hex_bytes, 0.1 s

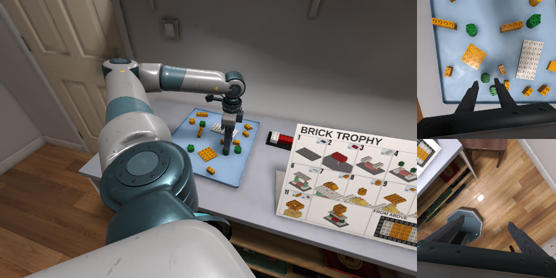R 465 338 -197, 0 100 0, 38 0 -93, 128. L 81 522 570, 0 100 0, 24 0 97, 46. Base. Head 68 41. Camera 585, 0 66 75, 100 0 0

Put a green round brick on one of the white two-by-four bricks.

80580080280080080000080280081A800800800A32800800800800800
